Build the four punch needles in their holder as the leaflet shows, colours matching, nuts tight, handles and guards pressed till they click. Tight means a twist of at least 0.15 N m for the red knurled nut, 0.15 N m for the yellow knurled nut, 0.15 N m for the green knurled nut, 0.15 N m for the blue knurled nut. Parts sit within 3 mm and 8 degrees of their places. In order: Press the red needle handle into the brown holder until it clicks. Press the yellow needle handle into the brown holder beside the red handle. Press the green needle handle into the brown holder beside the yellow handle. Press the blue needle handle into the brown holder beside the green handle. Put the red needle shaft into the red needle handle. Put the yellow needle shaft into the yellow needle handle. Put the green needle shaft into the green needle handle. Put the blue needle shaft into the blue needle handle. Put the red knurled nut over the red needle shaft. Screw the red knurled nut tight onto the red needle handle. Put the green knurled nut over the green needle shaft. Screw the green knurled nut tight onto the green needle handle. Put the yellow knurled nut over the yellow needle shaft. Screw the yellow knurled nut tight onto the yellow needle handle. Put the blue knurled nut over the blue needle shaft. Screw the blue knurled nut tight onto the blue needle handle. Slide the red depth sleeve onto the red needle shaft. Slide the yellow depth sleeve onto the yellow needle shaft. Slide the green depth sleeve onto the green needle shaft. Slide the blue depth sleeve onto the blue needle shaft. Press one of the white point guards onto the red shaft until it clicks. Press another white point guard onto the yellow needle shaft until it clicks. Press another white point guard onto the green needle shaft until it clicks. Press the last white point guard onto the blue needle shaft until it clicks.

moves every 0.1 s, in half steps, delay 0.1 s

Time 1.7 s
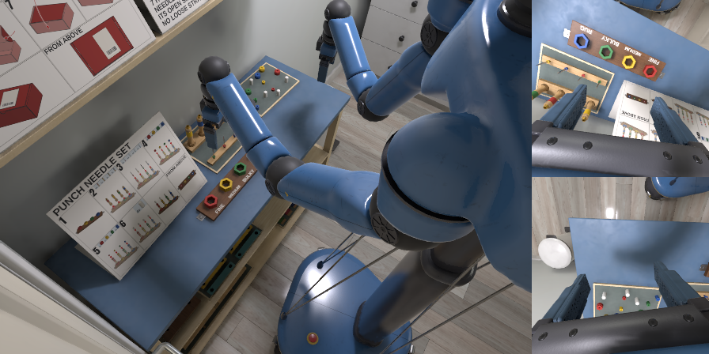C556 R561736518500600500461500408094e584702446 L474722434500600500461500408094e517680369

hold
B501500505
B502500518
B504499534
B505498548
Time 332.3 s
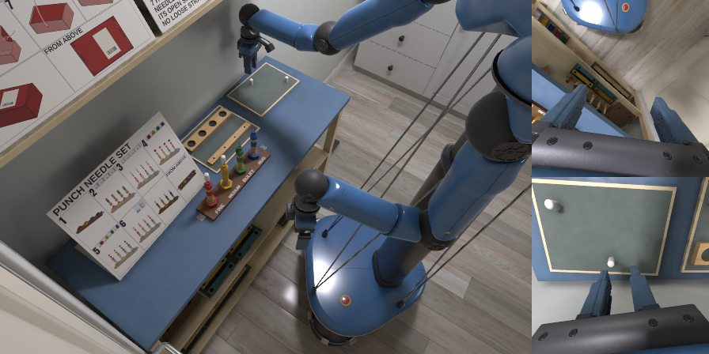C556 R495760548500600499457499410030e554684498 L530743367500600500498500400094e605706350

hold
hold
R498498498
hold
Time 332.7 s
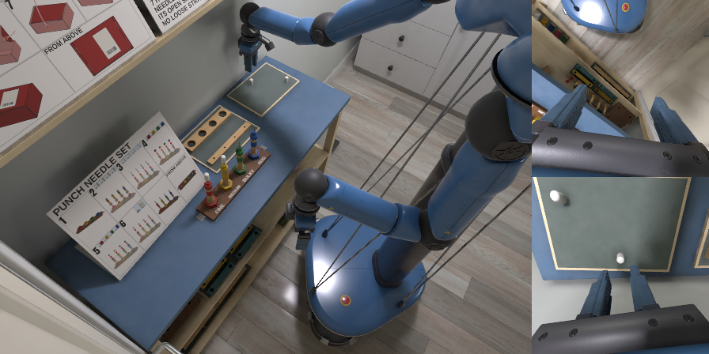C556 R495762552500600499455500411030e552681502 L530743367500600500498500400094e605706350

hold
hold
R500510500e502514498 L500510500e500512500
R500526500e502530498 L500526500e500528500
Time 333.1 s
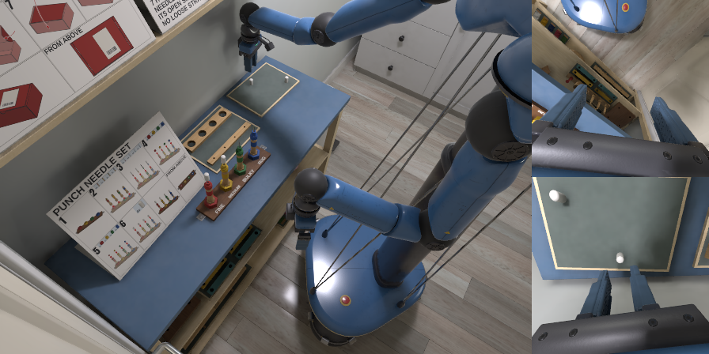C556 R495762552500600500455500411030e552681502 L530743367500600500498500400094e605706350

R500540498e502540500 L502540500e500540500
R500544500e500542500 L500544500e502542500
R500540500e502542500 L500542500e500542500
R500528502e502536498 L500530500e498534500
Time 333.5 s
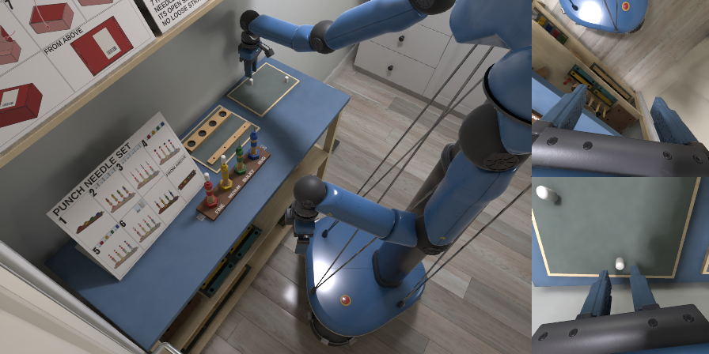C556 R495770552500600500455500411030e552688502 L530751367500600500498500400094e605714350

R500514500
hold
hold
hold
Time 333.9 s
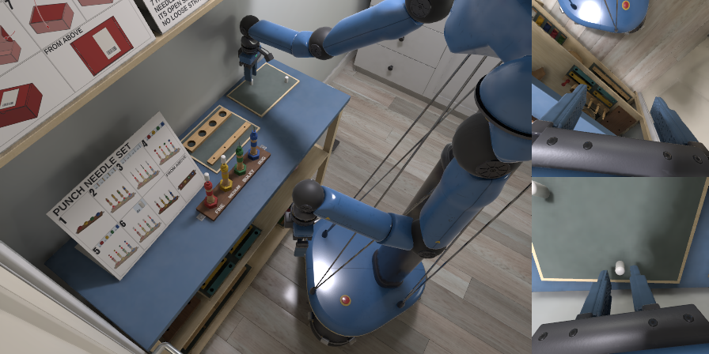C556 R494774552500600500455500411030e552693502 L530755367500600500498500400094e605718350

hold
R502518500
R502534500502500502500
R502536500
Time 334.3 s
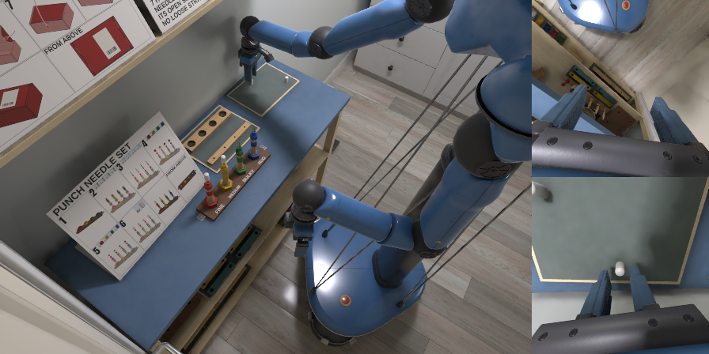C556 R495776552500600500455500411030e552692502 L530755367500600500498500400094e605718350

R502530500500500500500
R500516500
hold
hold
